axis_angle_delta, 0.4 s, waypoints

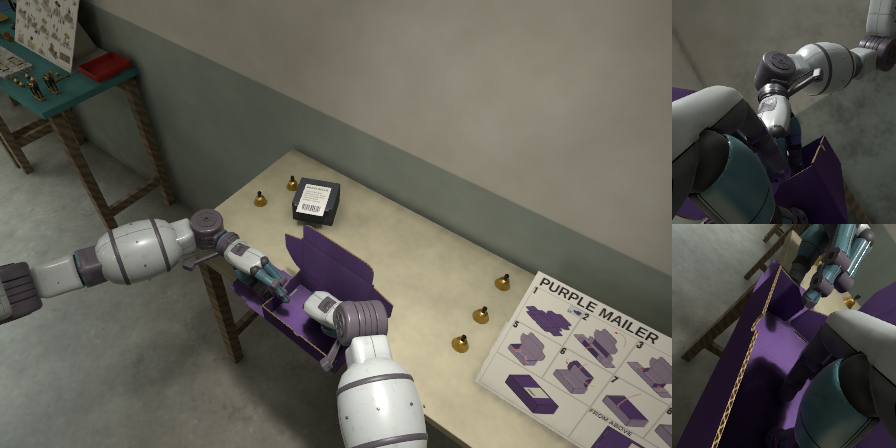R 650 -5 823, 25 0 -97, 12 99 3, 17, tips 19 31 152, 23 81 154, 9 54 86. L 609 128 858, 5 -75 -66, -6 66 -75, 28, tips 22 -25 153, 22 -91 155, 9 -55 93. Base. Camera 224 -346 1809, 52 41 -75, 64 -76 3

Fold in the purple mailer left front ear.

right position: 0.2 0.0 -1.7; rotation: 0.90 0.28 0.32 1.3; gripper: 0.2; thumb: 0.3 0.7 0.0; index: 0.1 -0.3 0.0; middle: 0.0 0.1 -0.3
left position: -1.8 -4.8 -0.5; rotation: 0.48 0.61 -0.63 8.8; gripper: 2.7; thumb: -0.1 -0.1 0.0; index: 0.0 0.0 0.0; middle: 0.0 0.0 0.0
base: 0.0 0.0 0.0
